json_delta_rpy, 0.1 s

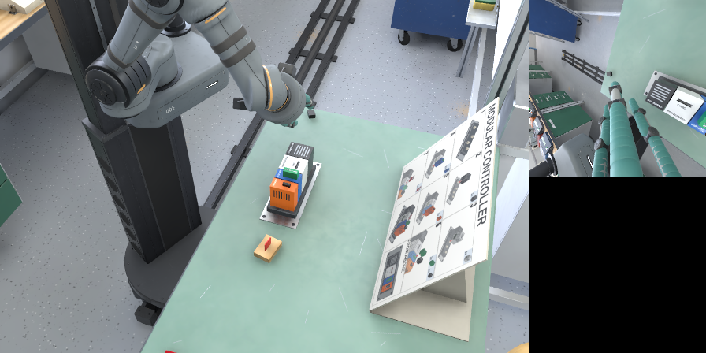R 373 183 169, -28 64 -72, 94 2 -34, 46. Camera 981 -504 934, -49 47 -74, 71 71 -3

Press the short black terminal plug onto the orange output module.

{"arm": {"position": {"x": -9.0, "y": 11.8, "z": -3.1}, "rotation": {"roll": -3.2, "pitch": -4.4, "yaw": 4.5}}}
